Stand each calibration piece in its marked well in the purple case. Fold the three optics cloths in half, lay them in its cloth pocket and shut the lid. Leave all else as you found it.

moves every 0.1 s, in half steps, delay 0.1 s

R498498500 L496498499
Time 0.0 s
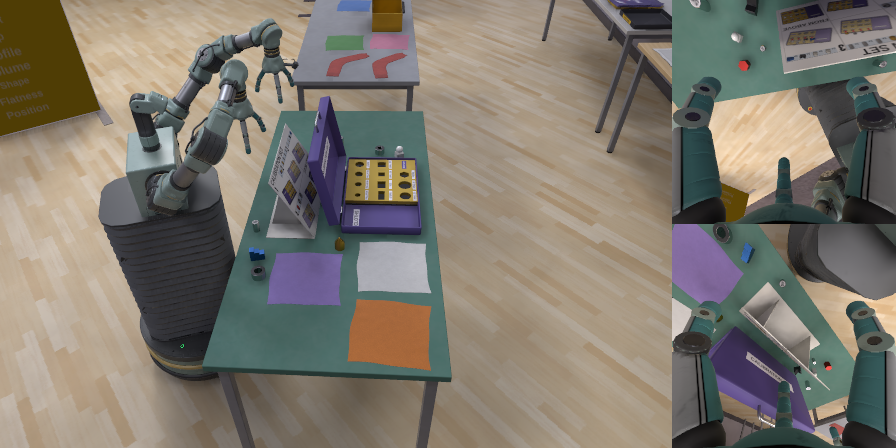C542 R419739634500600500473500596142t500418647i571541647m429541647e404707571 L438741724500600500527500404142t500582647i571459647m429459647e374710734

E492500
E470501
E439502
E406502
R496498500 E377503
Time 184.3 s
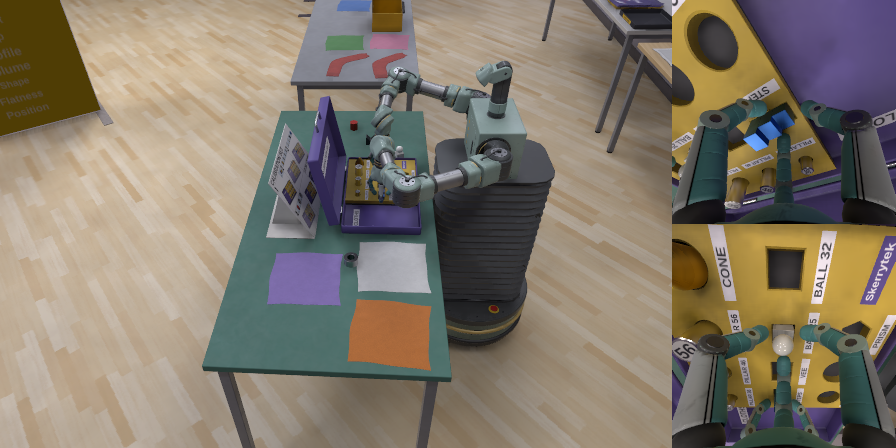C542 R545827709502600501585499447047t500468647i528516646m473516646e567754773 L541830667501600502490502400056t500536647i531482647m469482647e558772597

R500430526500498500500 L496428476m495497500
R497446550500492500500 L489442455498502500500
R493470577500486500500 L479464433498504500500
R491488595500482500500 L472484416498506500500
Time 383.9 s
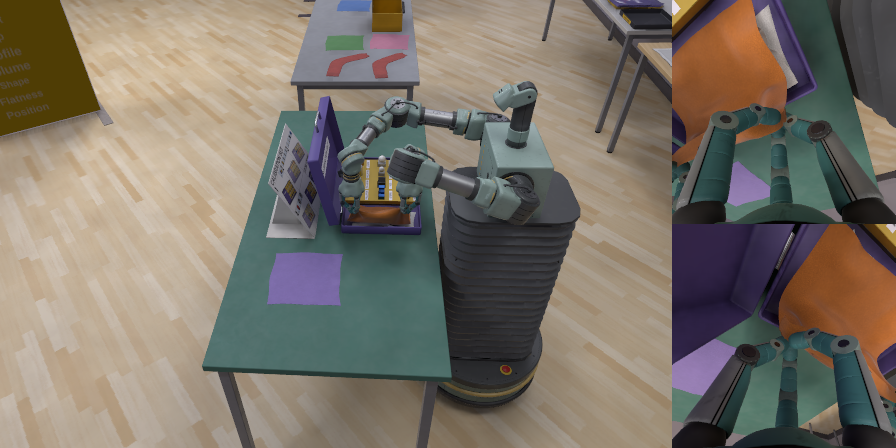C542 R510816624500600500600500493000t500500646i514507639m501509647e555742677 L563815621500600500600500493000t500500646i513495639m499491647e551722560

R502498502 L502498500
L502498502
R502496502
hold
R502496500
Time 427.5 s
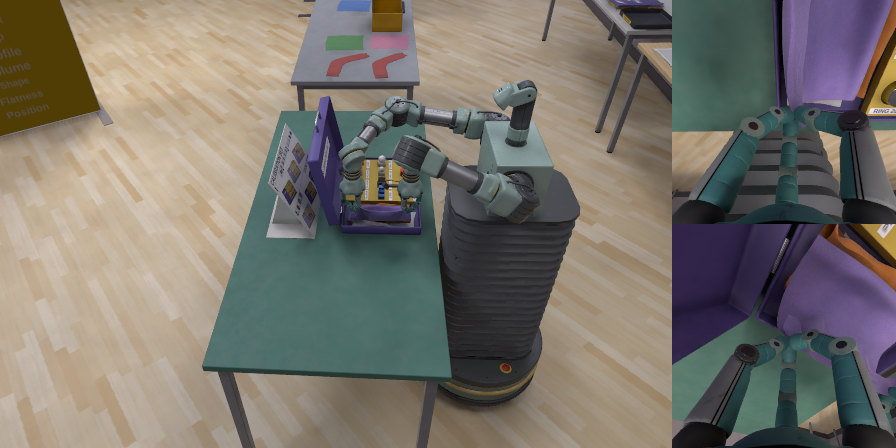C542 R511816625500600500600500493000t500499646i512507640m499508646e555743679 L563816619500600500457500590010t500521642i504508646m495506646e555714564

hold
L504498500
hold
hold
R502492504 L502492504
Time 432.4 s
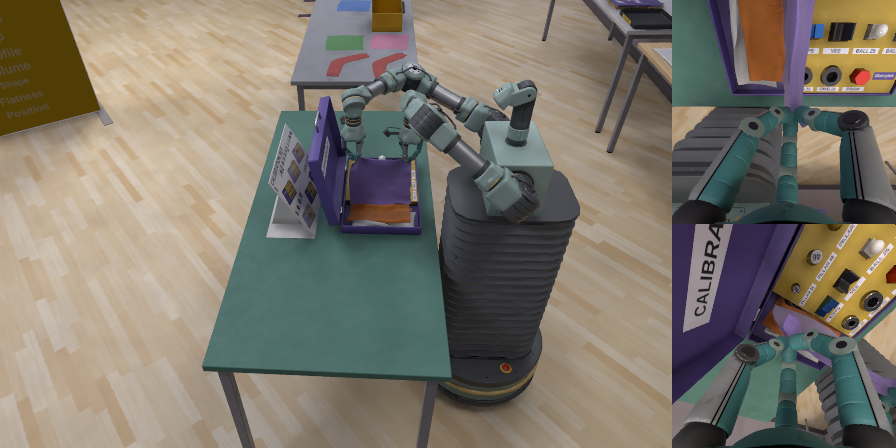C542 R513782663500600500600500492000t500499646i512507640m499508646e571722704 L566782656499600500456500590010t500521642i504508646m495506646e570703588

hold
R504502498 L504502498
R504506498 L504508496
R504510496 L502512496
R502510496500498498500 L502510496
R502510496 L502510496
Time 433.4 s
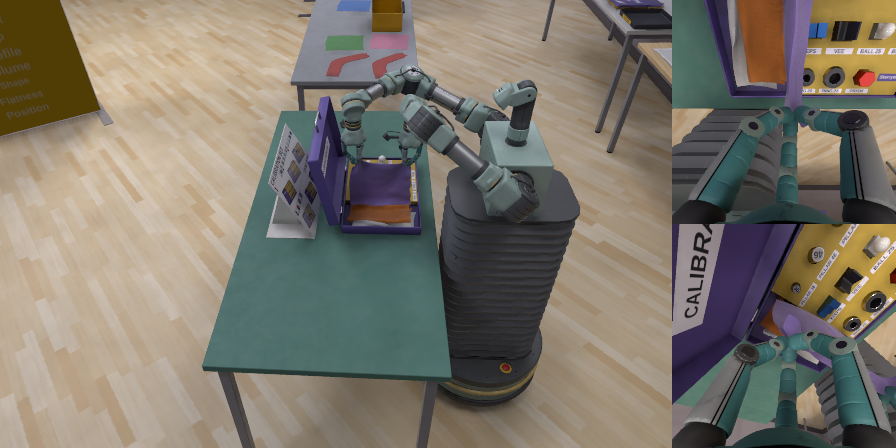C542 R514786662501600500600499493000t500499646i512507640m499508646e570724704 L566786655500600500456500590010t500521642i504508646m495506646e568705588

R501504488 L503504488
R503502484 L501502484
R503502482 L501502482
R503502482 L501502484
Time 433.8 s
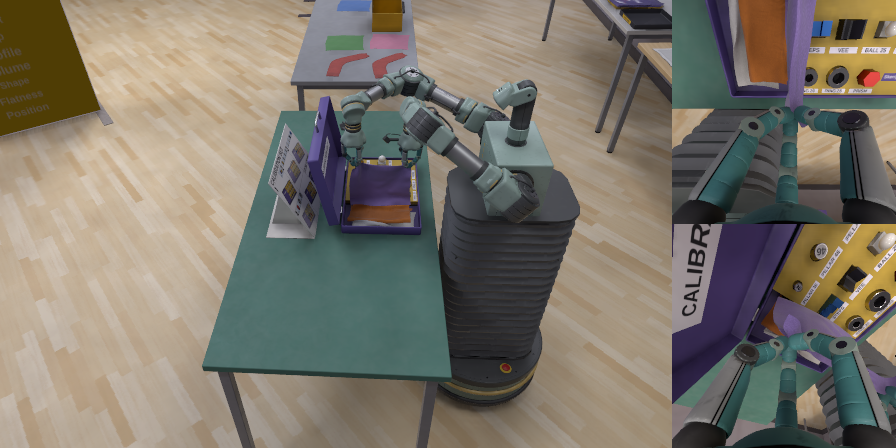C542 R514787660501600500600499493000t500499646i512507640m499508646e569725703 L566788653500600500456500590010t500521642i504508646m495506646e567705586

R501502484 L501502484
R501502486 L501502484
R501502486 L501502484
R503502484 L501502484
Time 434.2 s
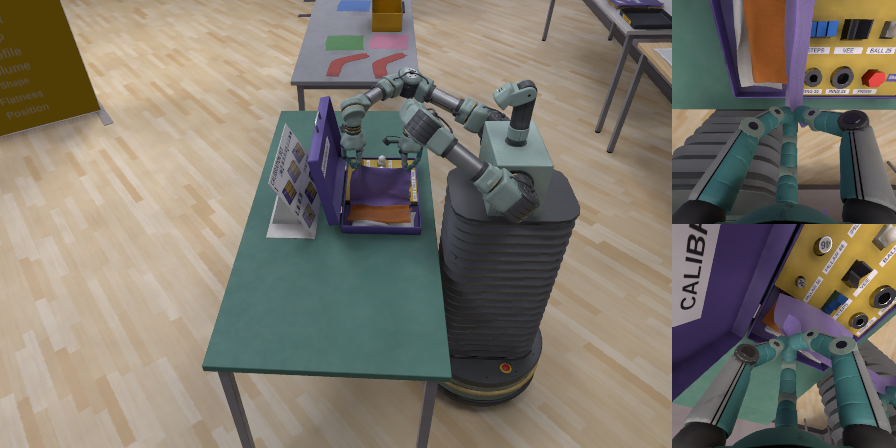C542 R513788657501600500600499493000t500499646i512507640m499508646e568725702 L566789650500600500456500590010t500521642i504508646m495506646e566705584

R503502484 L501502484
R501502484 L501502484
R501502484 L501502484
R501500484 L501502484
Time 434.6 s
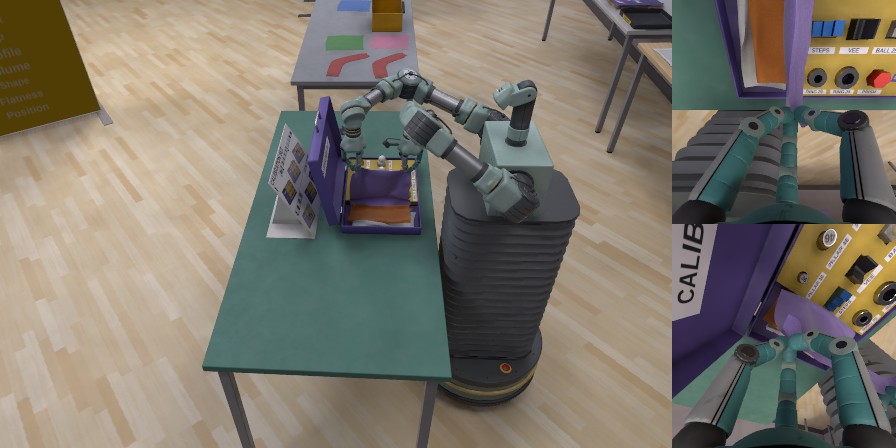C542 R513789655501600500600499493000t500499646i512507640m499508646e567726700 L565789648500600500456500590010t500521642i504508646m495506646e565705582

R501500484 L503502484
R501504484 L503506484
R503508484 L503508484
R503512484 L501512484
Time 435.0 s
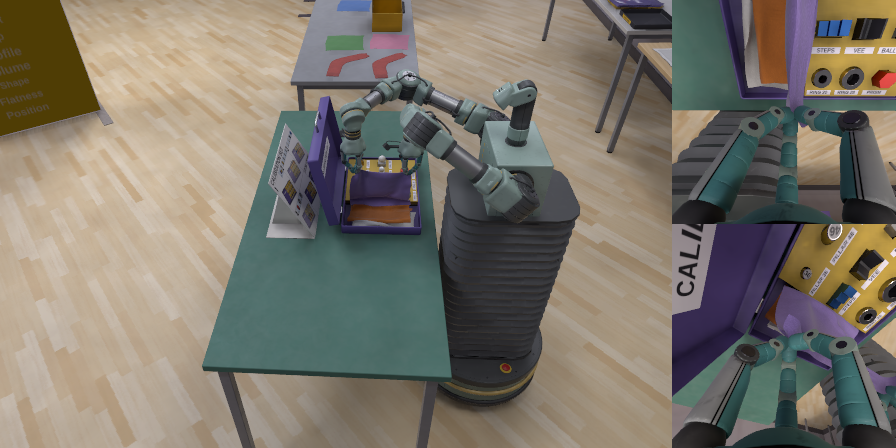C542 R513790652501600500600499493000t500499646i512507640m499508646e566727698 L565791645500600500456500590010t500521642i504508646m495506646e564705580

R503512484 L501512484
R501512484 L501512484
R501510484 L501510484
R501510484 L501512484
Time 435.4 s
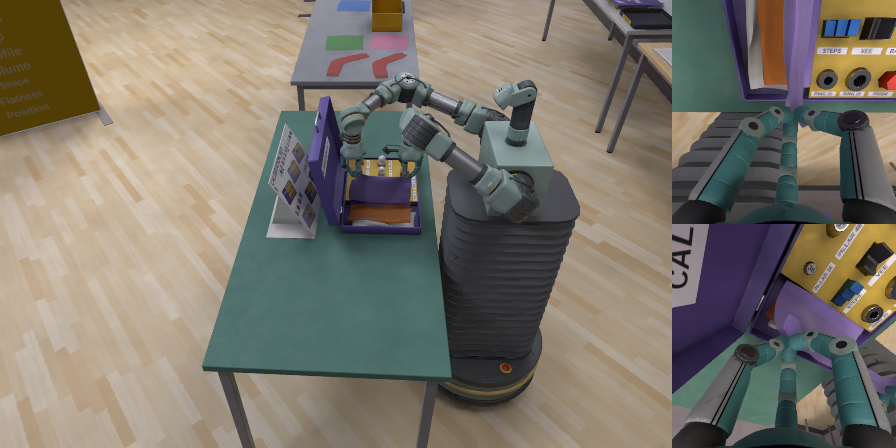C542 R513793649501600500600499493000t500499646i512507640m499508646e564728697 L565793643500600500456500590010t500521642i504508646m495506646e563706578

R501510484 L501510484
L501506488
R502502494
hold
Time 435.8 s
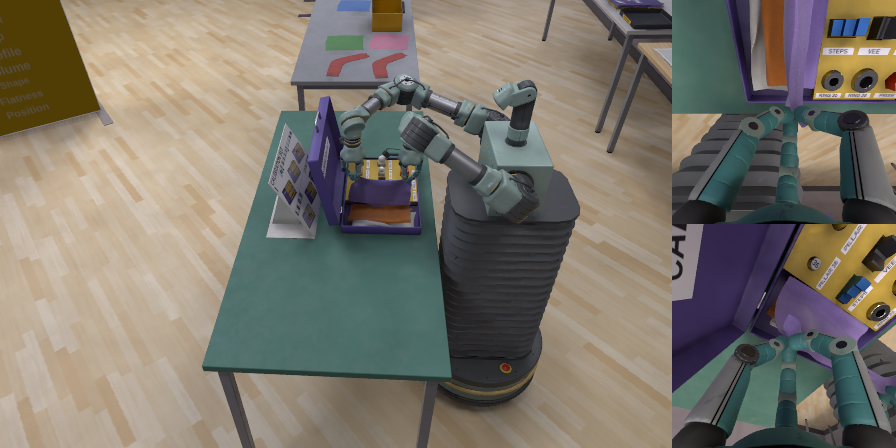C542 R513795648501600500600499493000t500499646i512507640m499508646e564729696 L565795641500600500456500590010t500521642i504508646m495506646e562707577

hold
L504498498
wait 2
R503496492 L501496492
R503496486 L501496486
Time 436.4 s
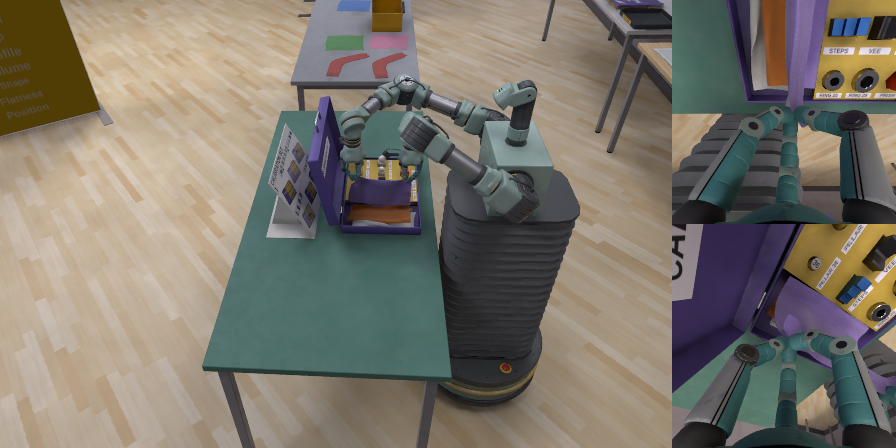C542 R513795647501600500600499493000t500499646i512507640m499508646e563729695 L565795641500600500456500590010t500521642i504508646m495506646e562707577

R503496480 L501496480e501494488
R500496478 L500498478e501494486
R501496480498500502500 L501496480e499496486
R503496480 L501496480e495500484
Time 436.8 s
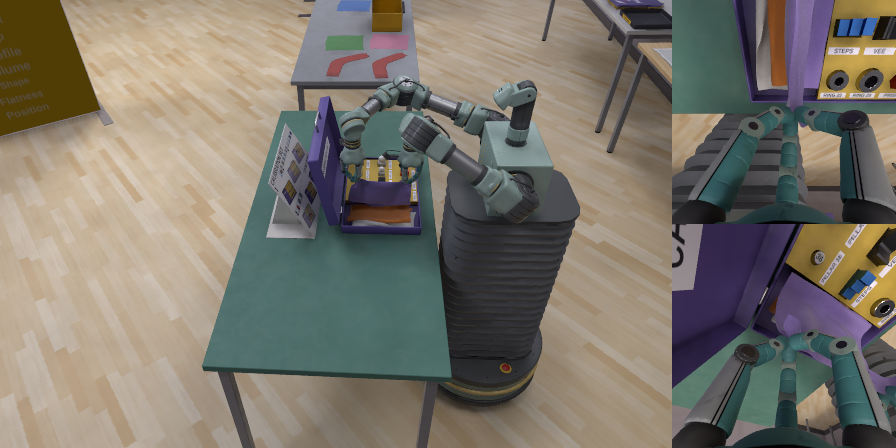C542 R512794644500600500600500493000t500499646i512507640m499508646e563729693 L565795637500600500456500590010t500521642i504508646m495506646e563705574

R503498480 L501496480e495500484
R503498480 L503498480e495500484
R501496480 L501498480e495502484
R501494480 L501496480500500502500e495502482
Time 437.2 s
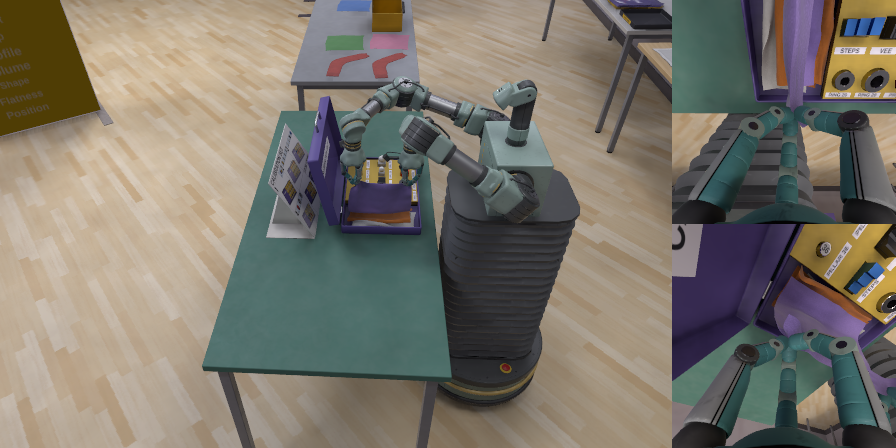C542 R512794641500600499600500493000t500499646i512507640m499508646e562730691 L564795634500600500456500590010t500521642i504508646m495506646e562704571

R501496480 L501496480e497500482
R503496480 L503496480
R503496480 L501496480
R503496480 L503498480
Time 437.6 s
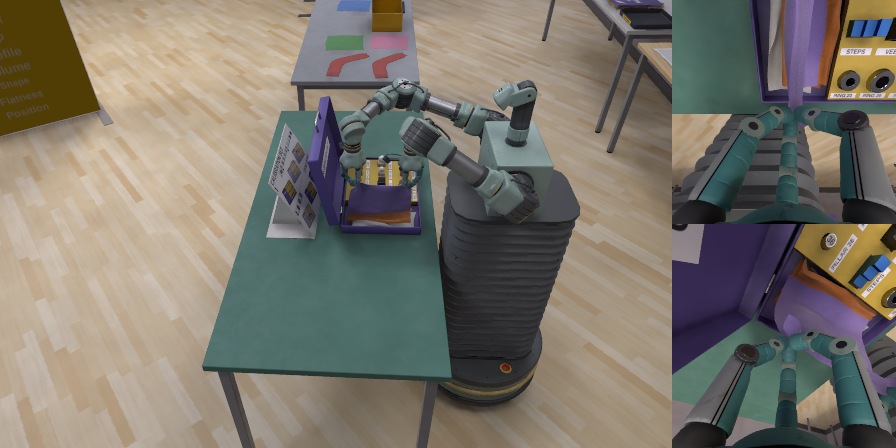C542 R512794637500600499600500493000t500499646i512507640m499508646e561729689 L564795630500600500456500590010t500521642i504508646m495506646e562704568

R501496480 L501498482
R501496482 L501498482
R501496488 L501496486
hold
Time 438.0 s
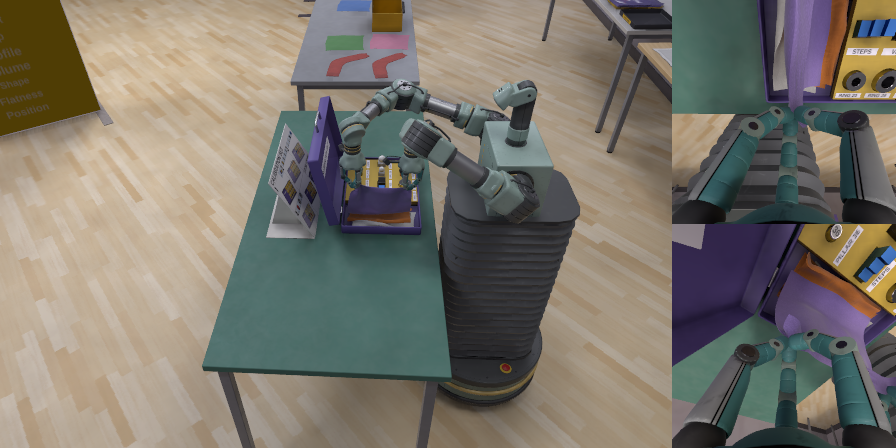C542 R512794634500600499600500493000t500499646i512507640m499508646e560729686 L564795627500600500456500590010t500521642i504508646m495506646e562703565

hold
hold
hold
hold
R504504494 L502504494
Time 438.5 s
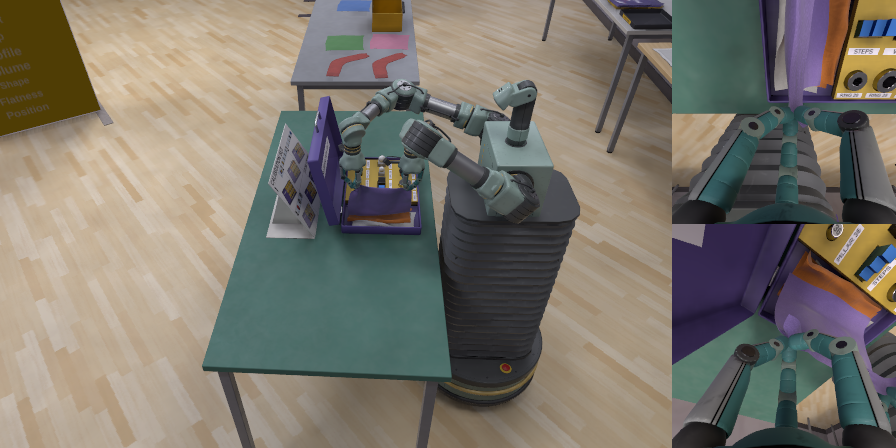C542 R512794634500600499600500493000t500499646i512507640m499508646e560729686 L564794627500600500456500590010t500521642i504508646m495506646e562703565

R503512488 L501512490
R501516484 L501516486
R501518484 L501516486
R501518486 L501516486
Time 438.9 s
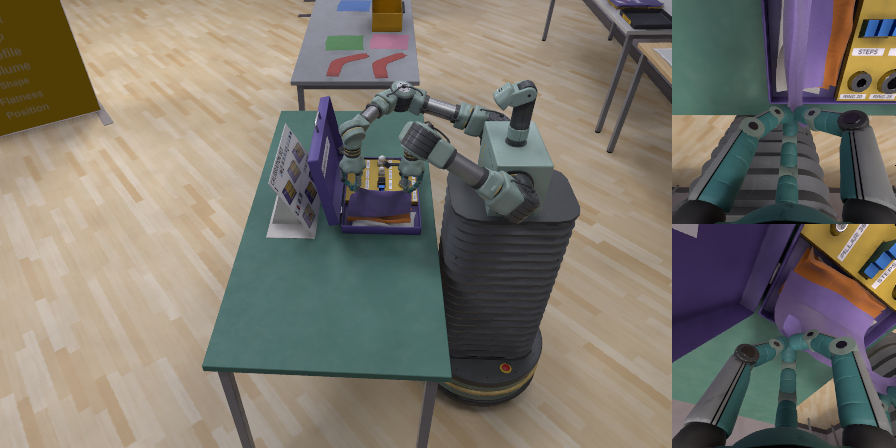C542 R512797632500600499600500493000t500499646i512507640m499508646e559731684 L564797626500600500456500590010t500521642i504508646m495506646e561704564

R501518486502502500500 L501518488
R501516486 L501518488
R501516486 L503516486
R503516486 L503516486
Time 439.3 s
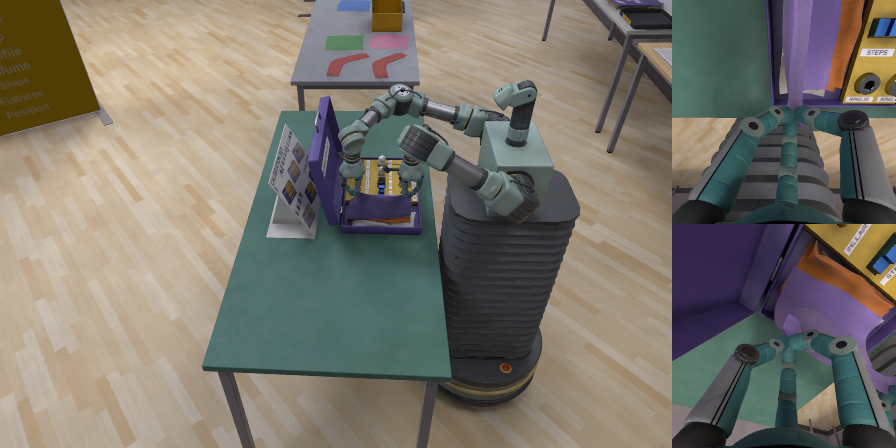C542 R511801630500600500600500492000t500499646i512507640m499508646e558733682 L564801623500600500456500590010t500521642i504508646m495506646e560706563

R503516486 L501516486
R501516486 L501516486
R501516486 L501516486
R501518488 L501518488
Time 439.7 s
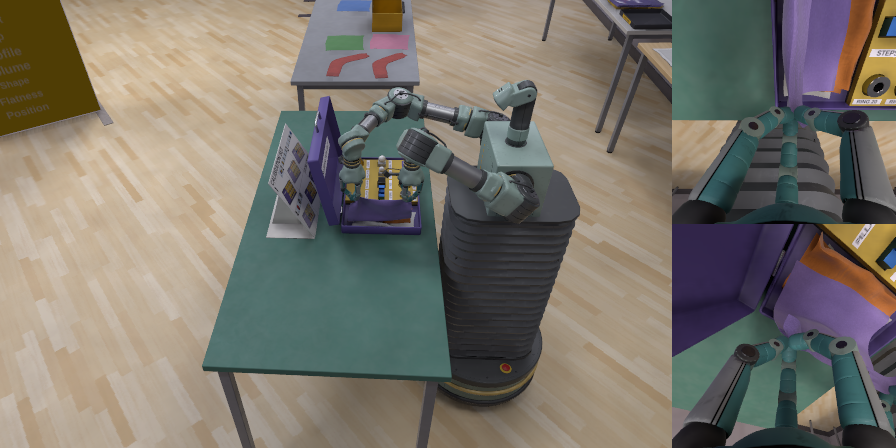C542 R511804627500600500600500492000t500499646i512507640m499508646e557736680 L563804621500600500456500590010t500521642i504508646m495506646e559708562

R503520488 L501520490
R503520490 L501520490
R501520492 L501520492
R501520492 L501520492
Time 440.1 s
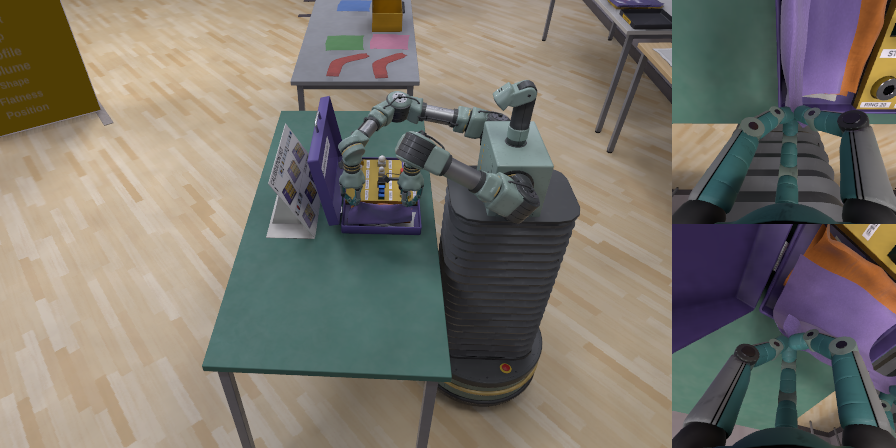C542 R511808625500600500600500492000t500499646i512507640m499508646e556738678 L563808619500600500456500590010t500521642i504508646m495506646e557710561

R501520492 L503522492
R501520490 L503522490
R501520490 L501522490
R503520490 L501520490
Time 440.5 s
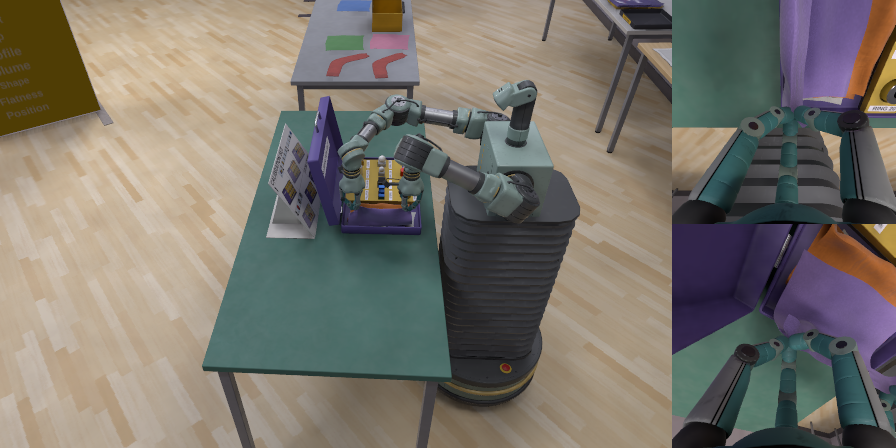C542 R511812624500600500600500492000t500499646i512507640m499508646e555741677 L563813618500600500456500590010t500521642i504508646m495506646e556712561

R503520492 L501520492
L502512494
R502504498
hold
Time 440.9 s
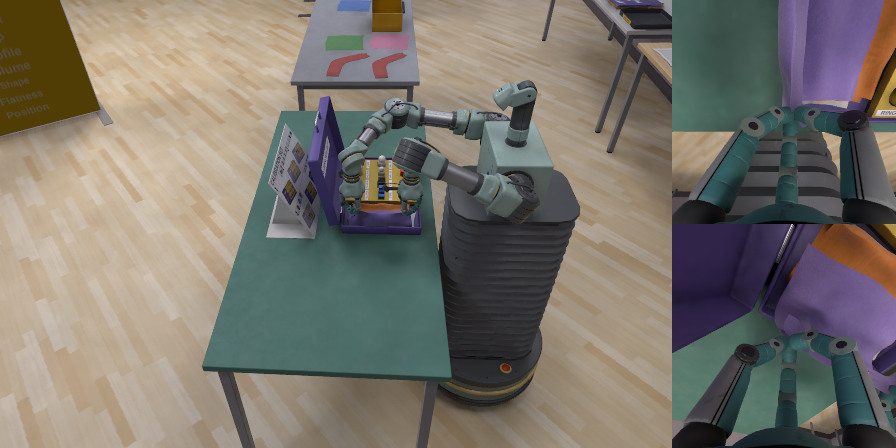C542 R511816623500600500600500492000t500499646i512507640m499508646e555743676 L563816617500600500456500590010t500521642i504508646m495506646e555714561

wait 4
R502498502
hold
hold
hold
R504498506 L505500508
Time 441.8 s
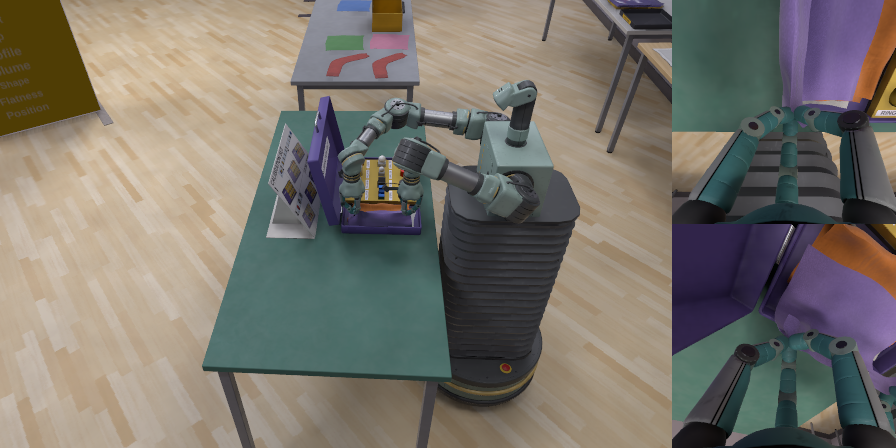C542 R511816623500600500600500492000t500499646i512507640m499508646e555743676 L563816617500600500456500590010t500521642i504508646m495506646e555714561

R507500512 L507502518
R507502518 L508502523
R507502520 L508502525
R507502520 L506502524502500498500
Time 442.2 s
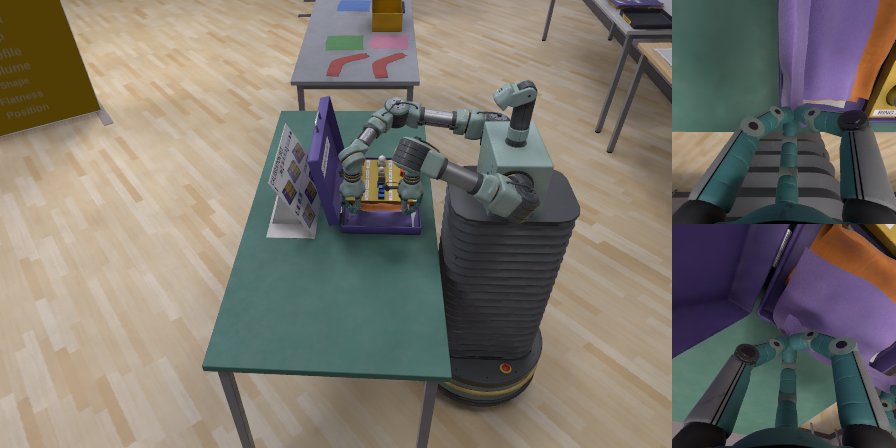C542 R511816625500600500600500492000t500499646i512507640m499508646e556743679 L564816620500600500456500590010t500521642i504508646m495506646e555715565

R507502518500498500500 L508504524
R505504518 L506506522
R503506518 L505508520
R503508520 L503508520
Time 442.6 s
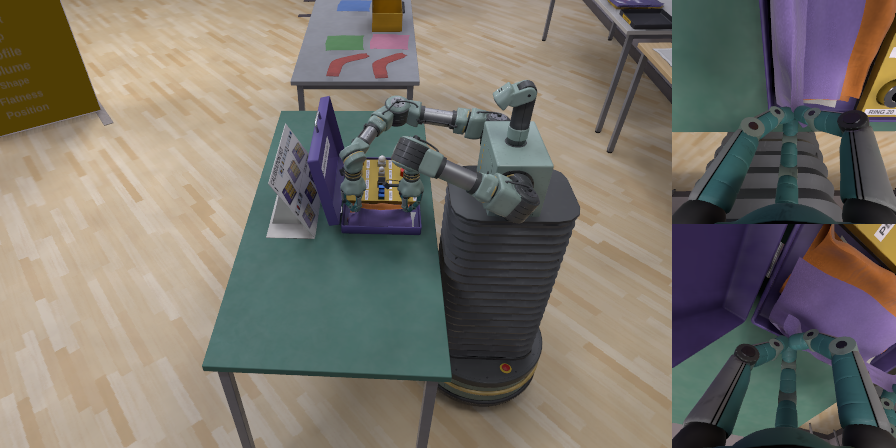C542 R512817629500600500600500493000t500499646i512507640m499508646e556744682 L564817624501600500456500590010t500521642i504508646m495506646e555717568

R505510520 L504508522
R505510520 L504508522
R503508520 L503510520
R503508520 L503510520
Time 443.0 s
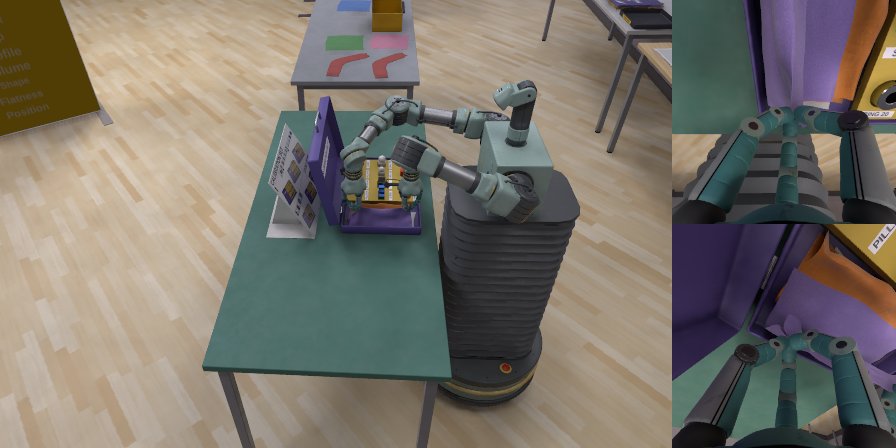C542 R512819633500600500600500493000t500499646i512507640m499508646e557745686 L565819628501600500456500590010t500521642i504508646m495506646e555719573

R503508520 L503508520
R505510520 L503508520
R503508520 L503508520
R503510518 L503512518
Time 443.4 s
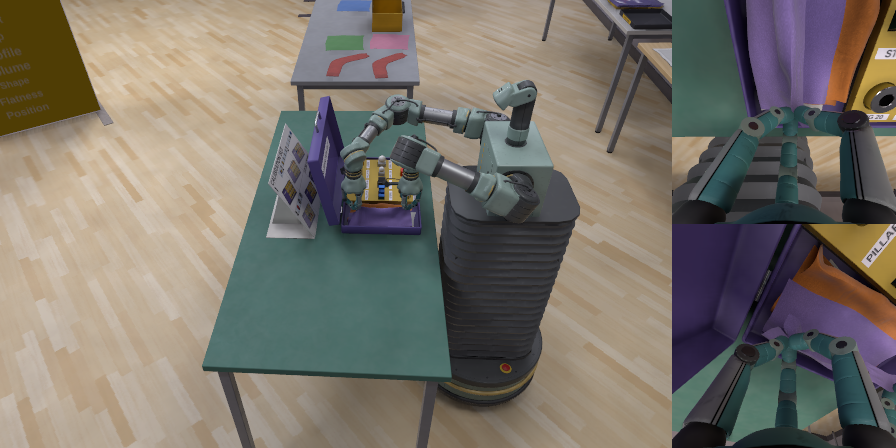C542 R513822637500600500600500493000t500499646i512507640m499508646e558746689 L565822632501600500456500590010t500521642i504508646m495506646e555722576

R503512514 L503514516
R505516514 L503516514
R503516512 L503516514
R503516514 L503516514
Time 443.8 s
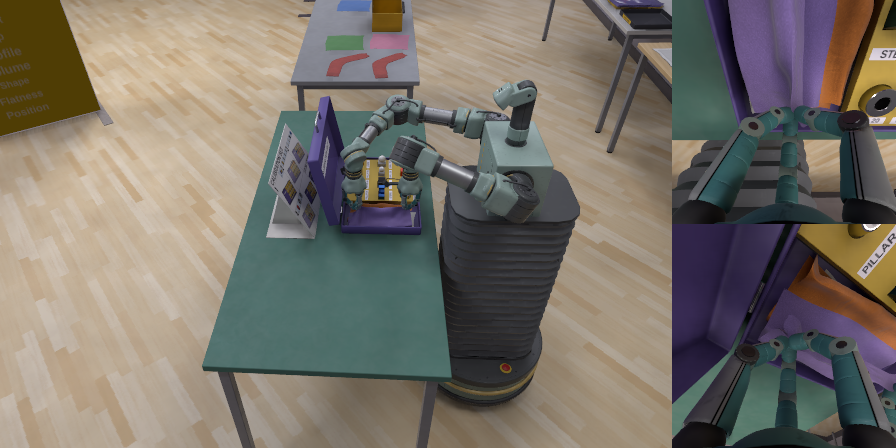C542 R513824640500600500600500493000t500499646i512507640m499508646e558748691 L565825636501600500456500590010t500521642i504508646m495506646e555725580

R503514512 L505516512e504512522
R505514514 L503516512e503512520
R505514512 L503514514e501514518
R503514510 L503512512e497520510
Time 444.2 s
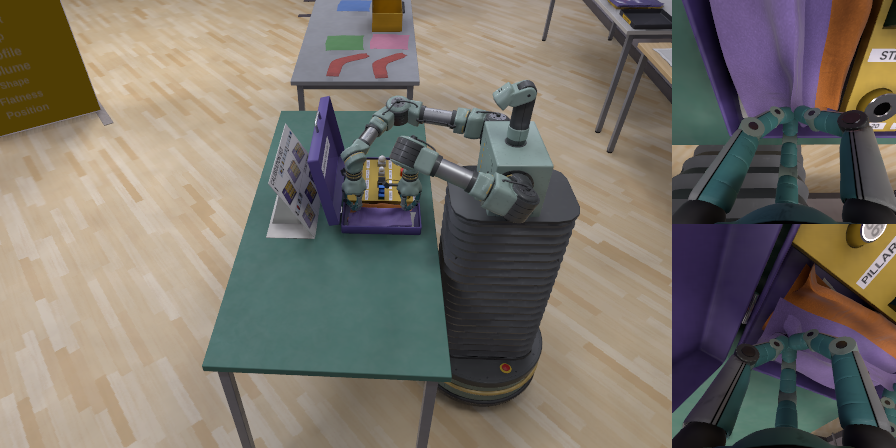C542 R513828642500600500600500493000t500499646i512507640m499508646e559750693 L565828639501600500456500590010t500521642i504508646m495506646e555727584

R502512506 L502512506
R502512504 L502512504
R502510504 L502512504
R502510504 L502510504
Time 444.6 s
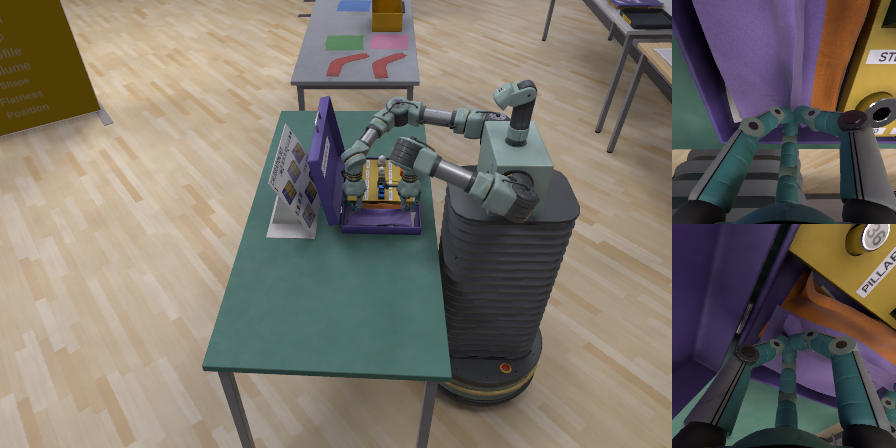C542 R513831644500600500600500493000t500499646i512507640m499508646e559752694 L565831640501600500456500590010t500521642i504508646m495506646e555729585

R502510504 L504510504e494522502
Le494520498
L502502500
hold
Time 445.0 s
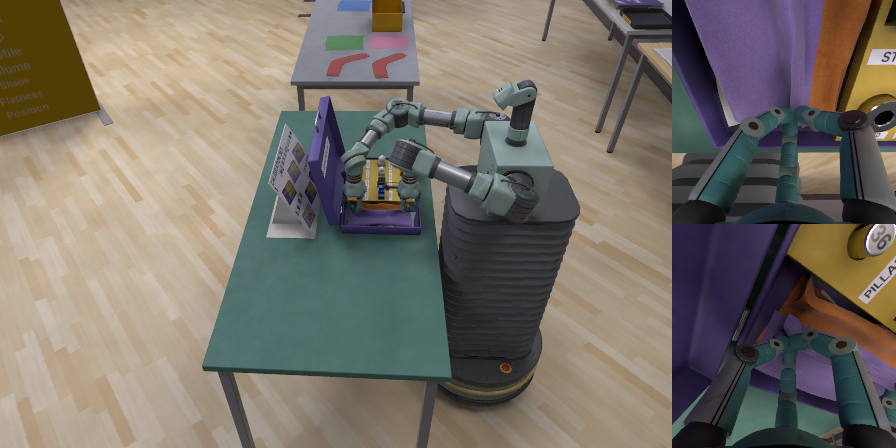C542 R513833645500600500600500493000t500499646i512507640m499508646e559753694 L566833641501600500456500590010t500521642i504508646m495506646e554732586

R504496498
hold
hold
hold
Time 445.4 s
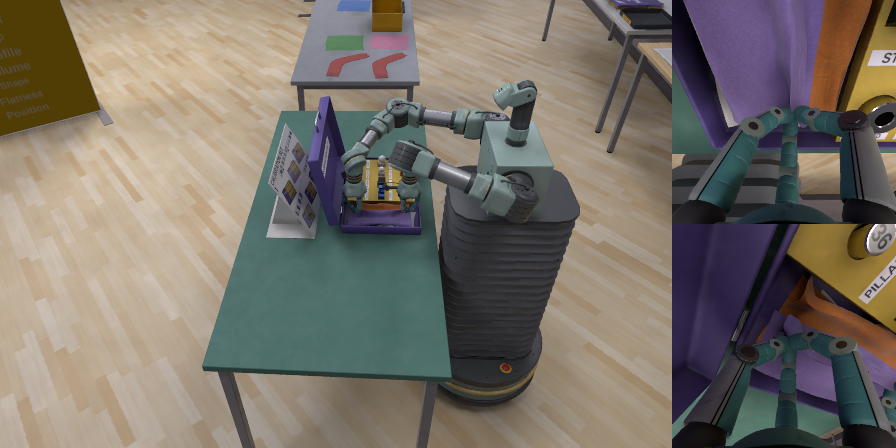C542 R513833645500600500600500493000t500499646i512507640m499508646e559753694 L566833641501600500456500590010t500521642i504508646m495506646e554732586

R502498500 L502498502
R502498504 L502498504
R502498506 L502496506
R502496506 L502496504
R502496506 L504496504
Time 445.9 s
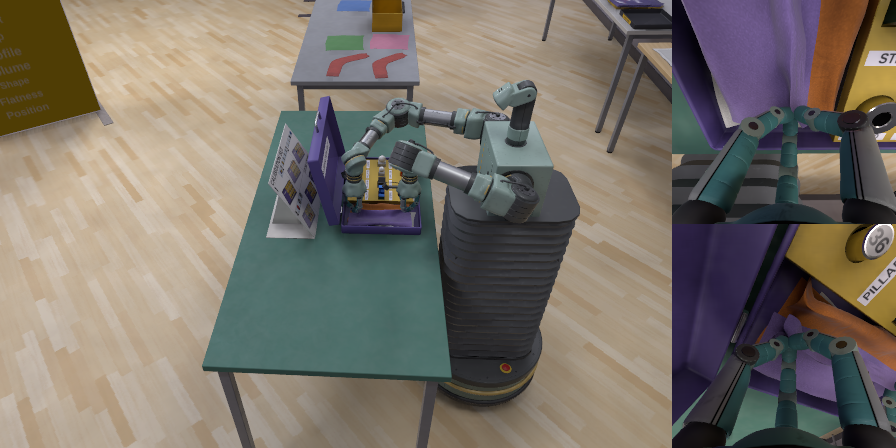C542 R513833646500600500600500493000t500499646i512507640m499508646e560753695 L566833642501600500456500590010t500521642i504508646m495506646e555732586

R502496506 L504498504
hold
hold
hold
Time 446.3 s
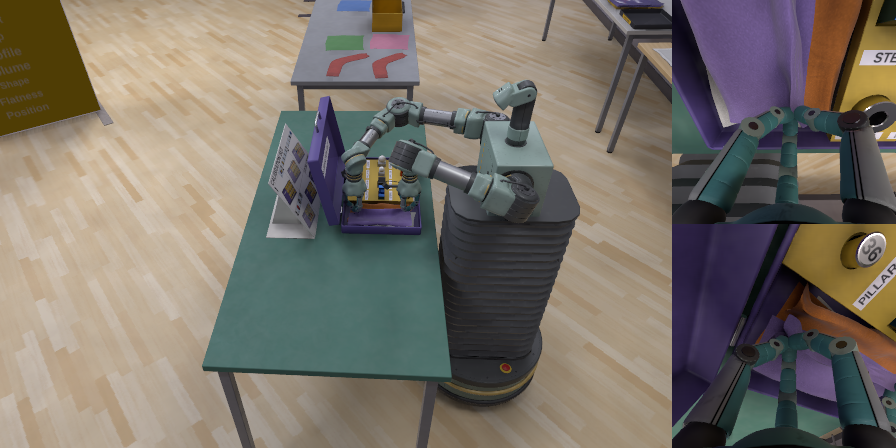C542 R513833647500600500600500493000t500499646i512507640m499508646e560753696 L566833643501600500456500590010t500521642i504508646m495506646e555732587

Rm532475466 Li464513467m537514466
Rt500517487i489493494m521481478 Lt500488496i475507479m527508478
Rt500493497i502500502m498494494 Lt500498501i499493495m502494494
Rt500479501i511506507m479505500 Lt500506504i518481501m483482500
Rt500475501i513508507m477509501 Lt500508504i522480501m479481500
Rm480509503 Li518484503m482485503
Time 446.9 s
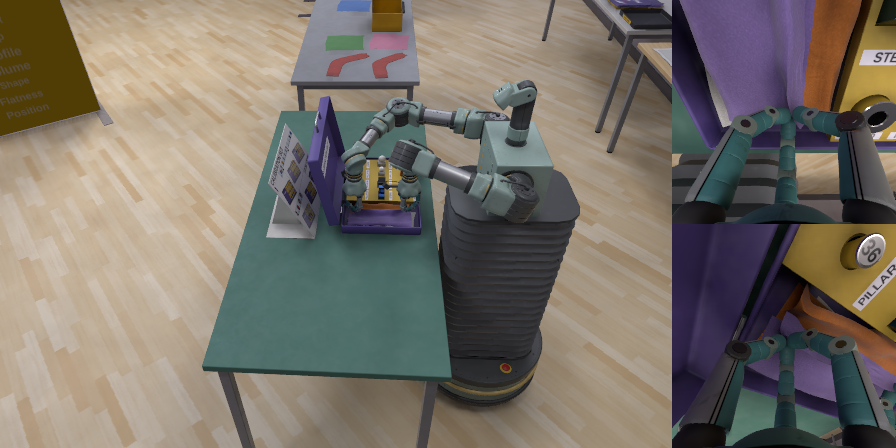C542 R513833647500600500600500493016t500485646i517510644m489508645e560753696 L566833643501600500456500590016t500524645i511497645m488496645e555732587

Rt500491500m491504501 Li509493501m491493501
Rt500498500i501501500 Lm498498501
hold
hold
Li499500500
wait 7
R504496498 L502496498
R504486498 L502486498
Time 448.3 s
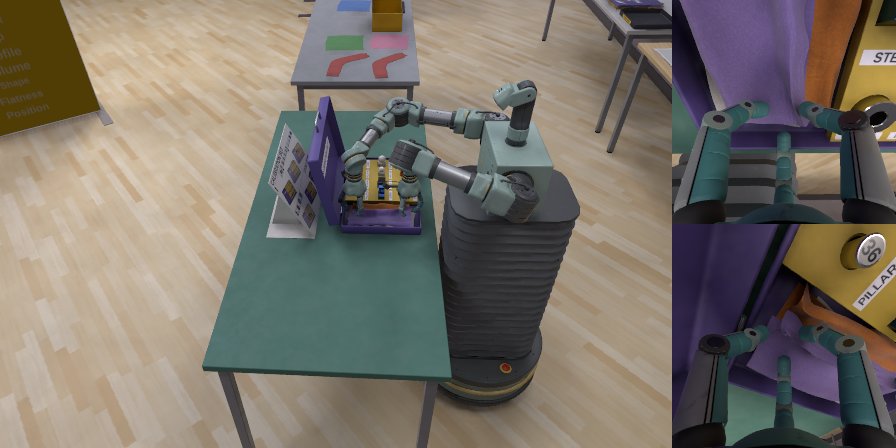C542 R513833647500600500600500493040t500472647i524514647m476514647e560753696 L566833643501600500456500590040t500528647i524486646m476486647e555732587

R506474498 L502474498
R506466498 L502468498
R508466497 L502466498
R508466497 L502466498
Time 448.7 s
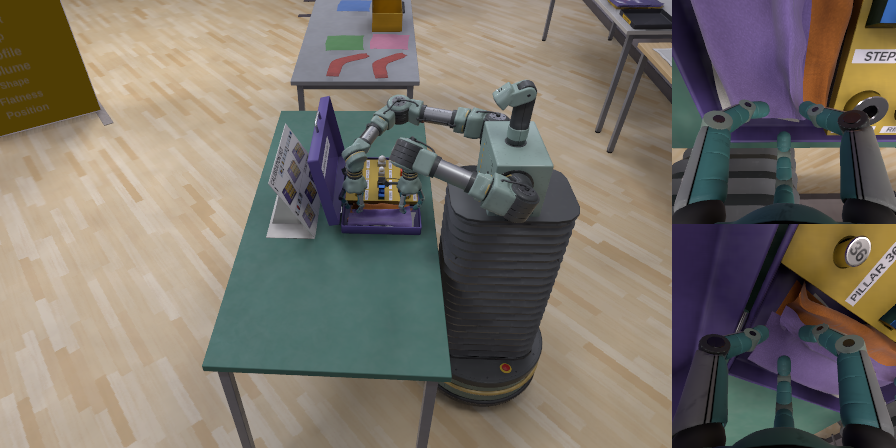C542 R514828647500600500600500493040t500472647i524514647m476514647e560750696 L566828643501600500456500590040t500528647i524486646m476486647e555729586

R508466497 L502466498
R506466498 L502466498
R506466498 L502468498
R506466498 L502466498
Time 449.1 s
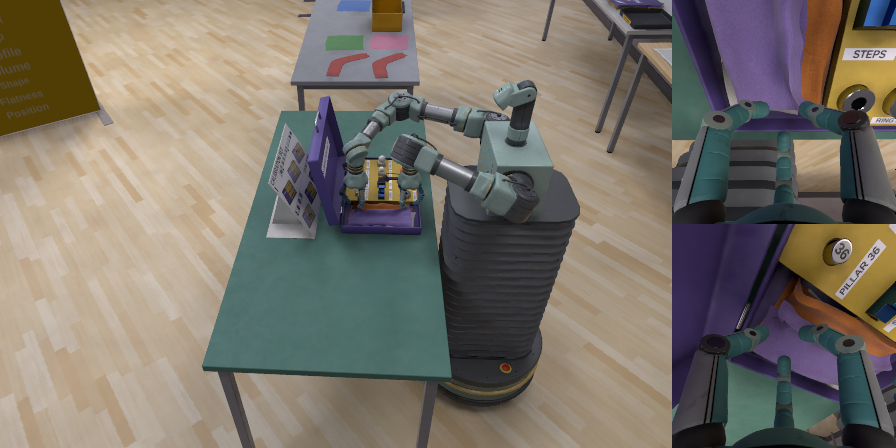C542 R515822647500600500600500493040t500472647i524514647m476514647e561746697 L566822643501600501456500590040t500528647i524486646m476486647e556725584

R508466497 L504466498
R508466497 L502466498
R506466500 L502468498
R506476500 L502478498
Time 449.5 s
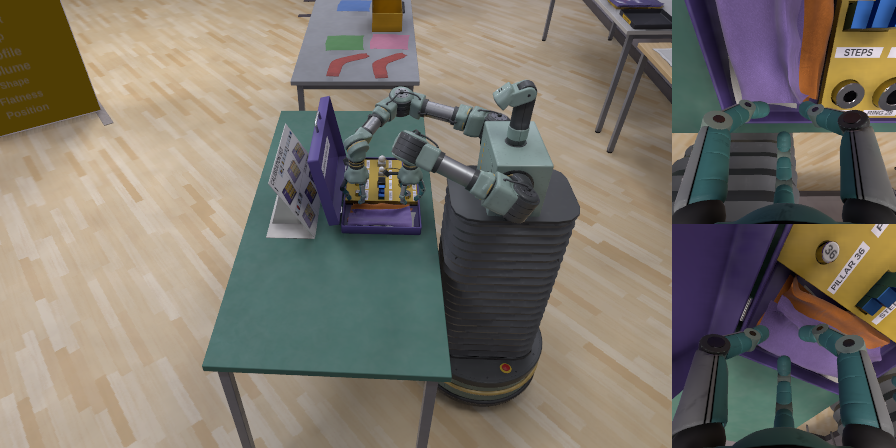C542 R516816647500600500600500493040t500472647i524514647m476514647e562742698 L566816643501600501456500590040t500528647i524486646m476486647e557721583

hold
hold
hold
hold
hold
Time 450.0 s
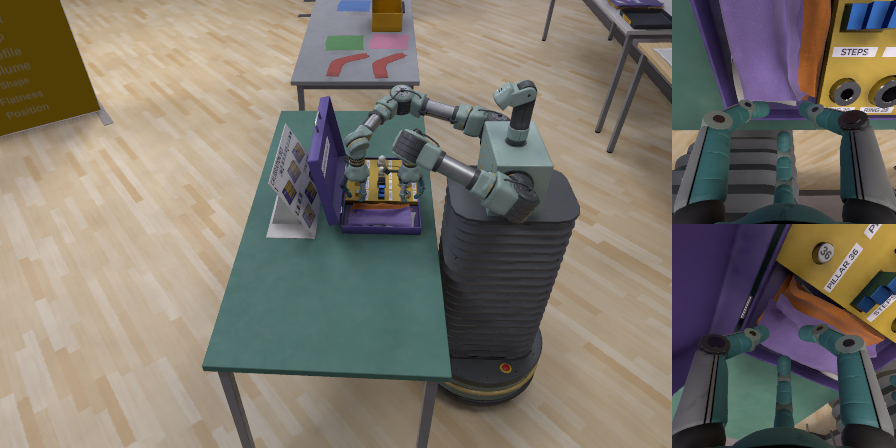C542 R516815647500600500600500493040t500472647i524514647m476514647e562741698 L566815643501600500456500590040t500528647i524486646m476486647e557721583

R502498496
hold
R502498496
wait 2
R511482507500500504500 L503490482500502502500
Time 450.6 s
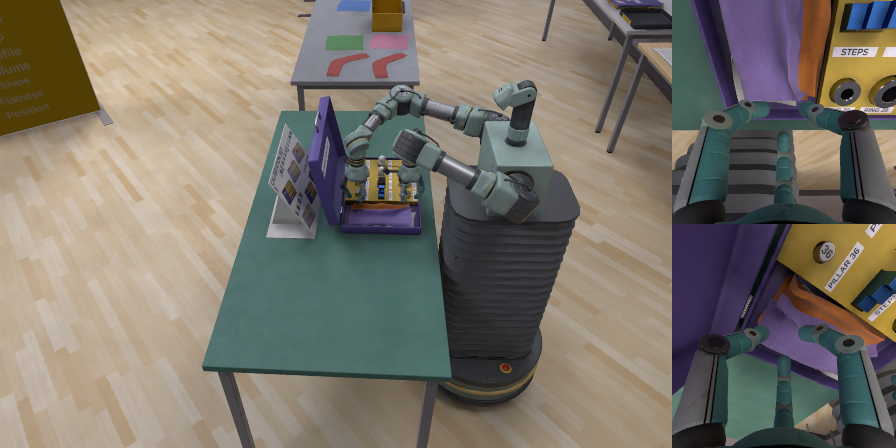C542 R516815646500600500600500493040t500472647i524514647m476514647e562741698 L566815643501600500456500590040t500528647i524486646m476486647e557721583

R521466516501500508500 L501482462500504502500
R534444532501500512500 L501472434500506500500
R545430541501500514500 L502464416500506500500
R546422549501502516500 L501460404498508500500
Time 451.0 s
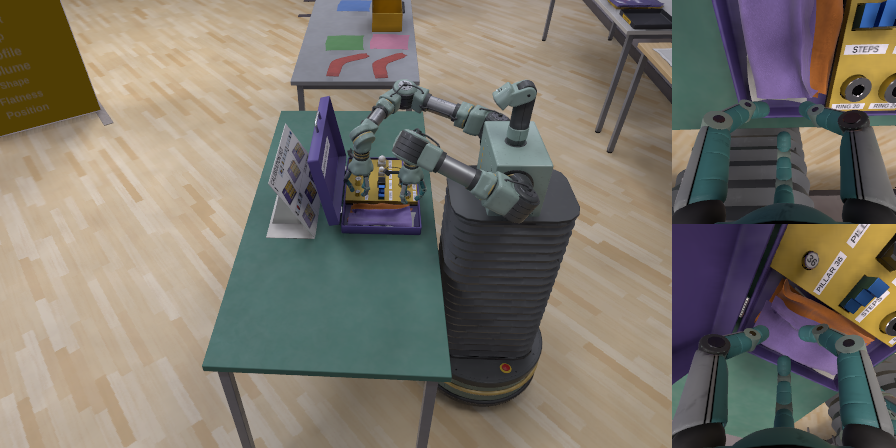C542 R521807652493600500600507493040t500472647i524514647m476514647e567736706 L566811633500600501459500591040t500528647i524486646m476486647e556716573

R544422553501502516500 L501460402498508502500
R537428562501500516500 L501464402498508500500
R527434570501500518500 L499468402500508500500
R518438577503500520500 L495476400500510500500
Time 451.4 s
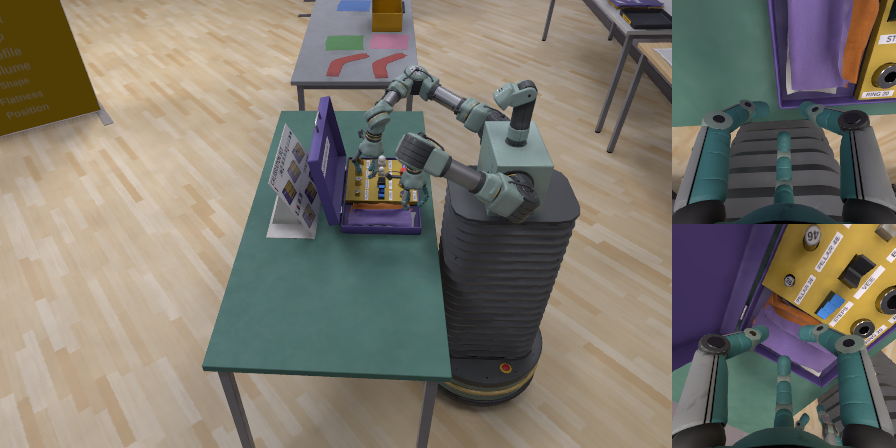C542 R527794663482598501598518493040t500472647i524514647m476514647e579729719 L565805615499600500464500593040t500528647i524486646m476486647e557709556

R510442581504500522500 L493482398498510500500e515482403
R508442584502500522500 L490486396498512500500e519486402
R508444588502500522500 L490488396498512500500e523490400
R508442588502500522500 L490490396500512500500e527496398
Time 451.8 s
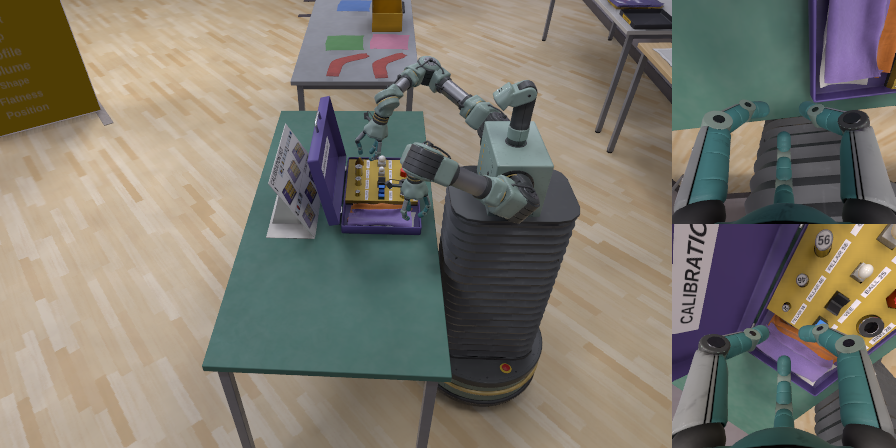C542 R528783679468595502595532493040t500472647i524514647m476514647e593726731 L563802597499600500471500596040t500528647i524486646m476486647e561706537

R508444586504500522500 L490490396500510500500
R506442586504500524500 L488490397500510500500
R506444586504500524500 L488490397498512500500
R506444586502500522500 L488492397498512500500e540528395
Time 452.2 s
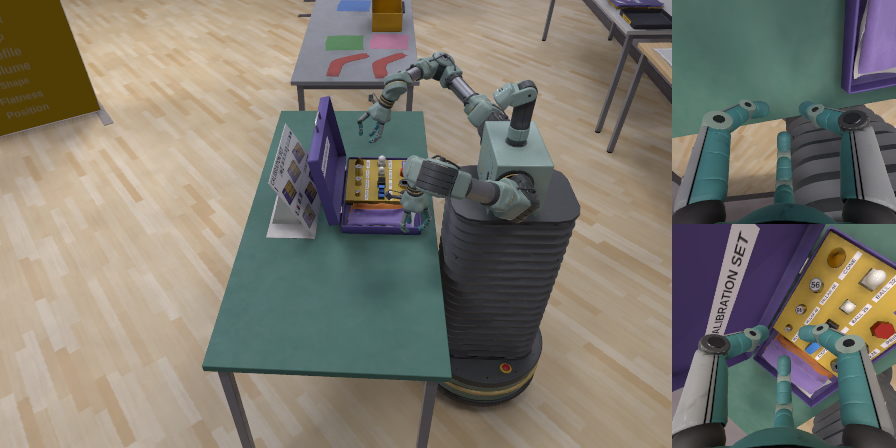C542 R529773696455589503589546494040t500472647i524514647m476514647e608728741 L561801578499600501478499597040t500528647i524486646m476486647e568706517

R508444586502500522500 L489492399498512500500e544540387
R508444586502500522500 L489492399500510500500e548560384
R508444586502502524500 L489490399500510500500e554558394
R506442586502502524500 L491492408498510500500e550556412
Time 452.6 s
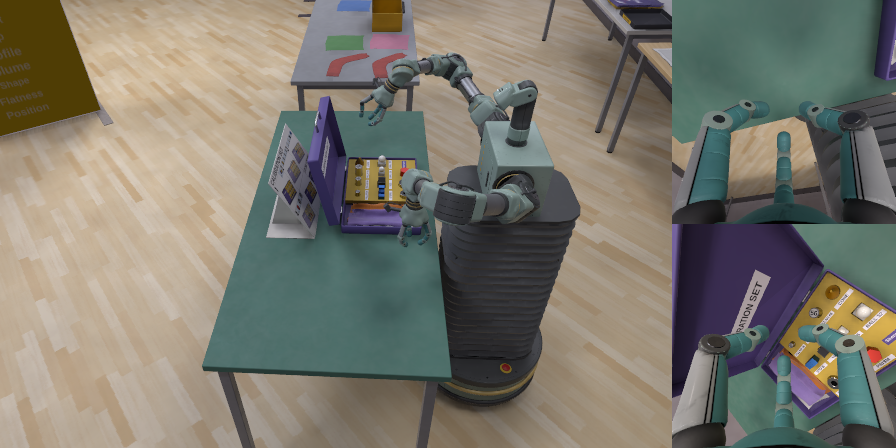C542 R529763712442582504581558494040t500472647i524514647m476514647e621733747 L559799559500600501485499599040t500528647i524486646m476486647e578715495

R506444584504500522500 L492492424498510500500e543544435
R506452576503500520500 L496494444e533534455
R505458566501500516500 L497496462498504500500e522522470
R503468548501500512500 L498496478
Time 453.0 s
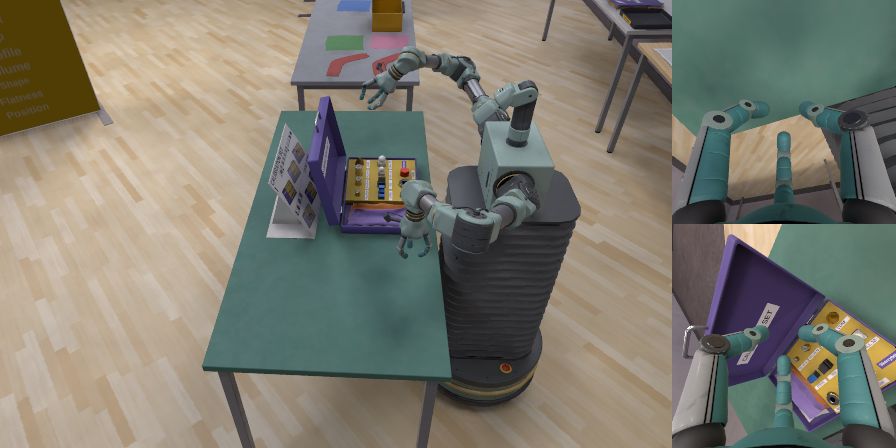C542 R530754726432573505573568495040t500472647i524514647m476514647e629737750 L557798547500600500489500599040t500528647i524486646m476486647e585723484

R504476534501500510500
hold
R504492506
hold
